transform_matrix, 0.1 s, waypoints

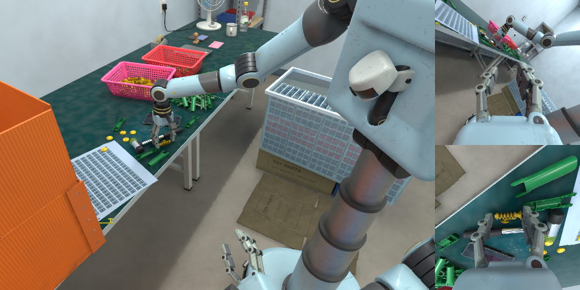R 456 -552 19, 3 1 -100, 97 25 3, 59. L 397 28 158, 1 -100 0, -75 -1 67, 40. Camera 576 346 744, -28 -72 -64, -94 33 5
right matrix: -0.251 0.967 0.033 0.456 0.968 0.251 0.008 -0.552 0.000 0.034 -0.999 0.019; gripper: 0.059
left matrix: 0.667 -0.745 0.008 0.397 0.005 -0.007 -1.000 0.028 0.745 0.667 0.000 0.158; gripper: 0.040

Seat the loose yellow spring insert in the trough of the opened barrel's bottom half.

right matrix: -0.262 0.964 0.041 0.456 0.965 0.262 0.002 -0.552 -0.009 0.040 -0.999 0.019; gripper: 0.051
left matrix: 0.664 -0.747 0.001 0.396 0.000 -0.001 -1.000 0.028 0.747 0.664 -0.001 0.158
